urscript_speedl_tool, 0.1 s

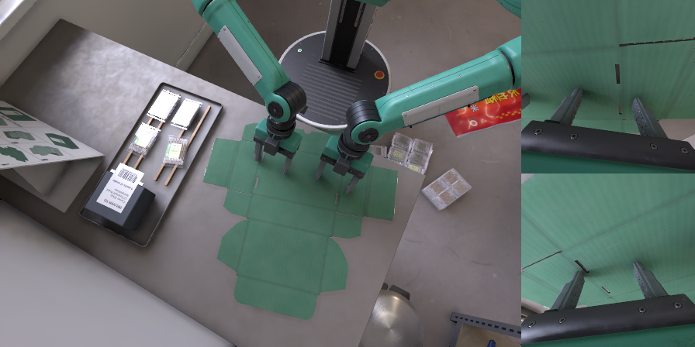R -25 790 292, -19 92 -35, 88 0 -48, 75. L 140 790 236, -19 92 -34, 87 0 -48, 75. Base. Camera 1588, -7 95 31, 100 7 0

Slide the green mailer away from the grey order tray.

speedl(in_tool([0.150, -0.024, -0.063, 0.12, 0.00, 0.28]), a=5) # right
rq_move(81) # right
speedl(in_tool([0.106, -0.024, -0.042, 0.13, 0.01, 0.31]), a=5) # left
rq_move(81) # left
set_base([0.000, 0.000, 0.00])
